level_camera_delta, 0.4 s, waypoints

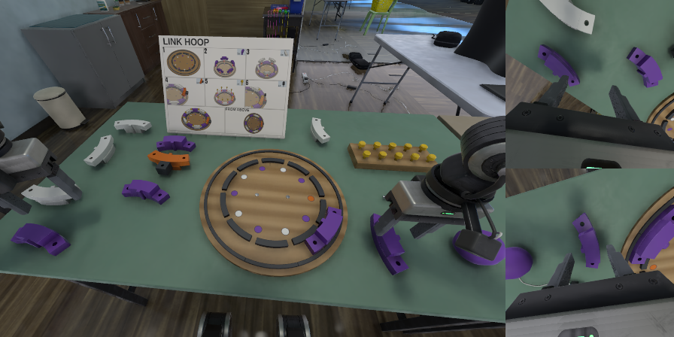R 285 353 164, 0 100 0, -100 0 8, 60. L -396 312 207, 0 100 0, 92 0 38, 75. Base. Head 2 47. Camera 418, 0 73 68, 100 0 0

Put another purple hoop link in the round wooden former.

R500499500500500500500 L452524473500421500486 B500500500 E500500
